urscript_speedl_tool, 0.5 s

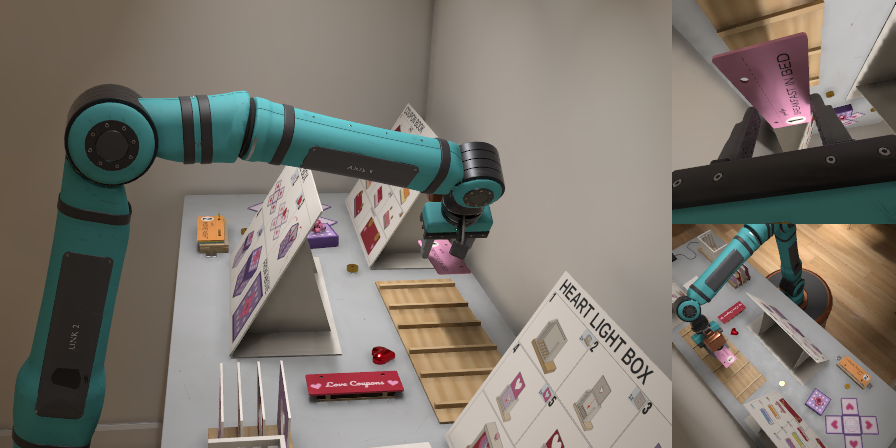R 211 571 1374, -8 81 57, -99 0 -15, 57. Base. Camera 727, 1 36 93, 100 -3 0

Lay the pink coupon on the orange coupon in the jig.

speedl(in_tool([-0.197, 0.131, -0.018, 0.00, 0.00, 0.00]), a=5)
rq_move(151)
set_base([0.000, 0.000, 0.000])
